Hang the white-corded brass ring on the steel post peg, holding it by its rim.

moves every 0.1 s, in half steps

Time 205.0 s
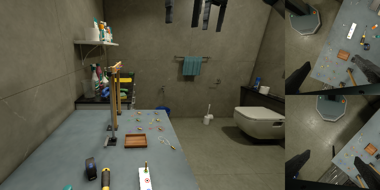C521 R594483447500600500419500442128e677432459 L536487378500600500419500441128e563437299

R504498500 L504498499500500500460
L504506499500502500460
L504518494503506501466
L503546486507512501500
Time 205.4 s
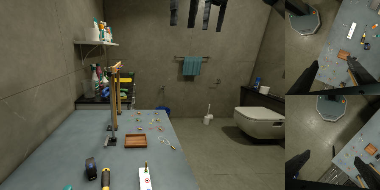C521 R594483447500600500419500442128e677432459 L536489378500600501418500443082e562438299

L501576471512518502500
L501608459514526503500
L500632451517532504500
L501640454517534504500
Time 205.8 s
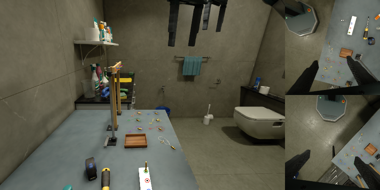C521 R594483447500600500419500442128e677432459 L535507371499600509410503456082e555454286

L500636463515534505500
L502624473513532506500
L502598484509526505500
L503572492504520505500
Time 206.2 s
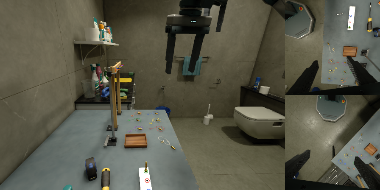C521 R594483447500600500419500442128e677432459 L535528367499598518404504474082e546486275

L503552497501514504500e478588500
L503546497501512504500e497544493
L502546495501512504500e517498478
L501546493501514504500e527470472
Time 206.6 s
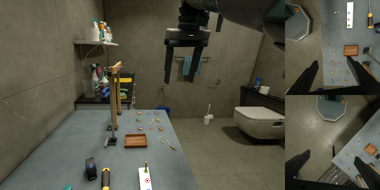C521 R594483447500600500419500442128e678432459 L535537367498598519402502481082e545496274

L501566497501520504500e526468474
L497602508500532506500
L492634523499542509500
L489650537496548510500
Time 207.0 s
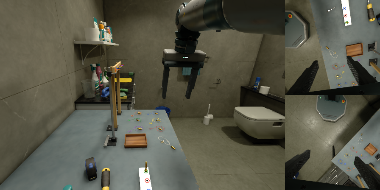C521 R595483447500600500419500442128e677432459 L534555368499598519400498501082e547493271

L490650549493550509500
L490646560488550509500
L489640569488550507500
L489636575485550506500e450676613
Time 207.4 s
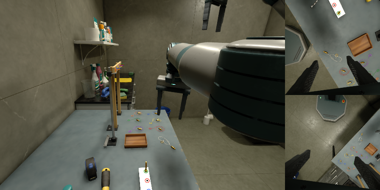C521 R594483447500600500419500442128e677432459 L531580379500599513405496531082e537515283

L489636575483552507500
L489636575483552505500
L493634568484550504500
L493630559486548503500
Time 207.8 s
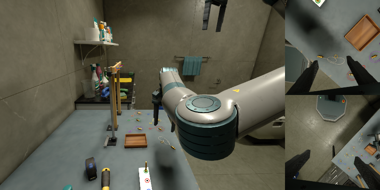C521 R594483447500600500419500442128e678432459 L529604391501600504419499558082e533540302

L495618541491542504500
L498602527494536502500
L499576513499526503500
L500552506499518503500
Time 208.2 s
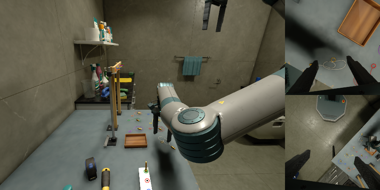C521 R594483447500600500419500442128e677432459 L528621396500600500433500574082e534551311

L501530502501510502500
hold
hold
hold
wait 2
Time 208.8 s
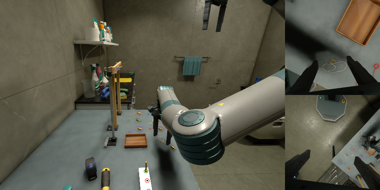C521 R594483447500600500419500442128e677432459 L528624396500600500435500576082e535553311

hold
L504494499
hold
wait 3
L503500501
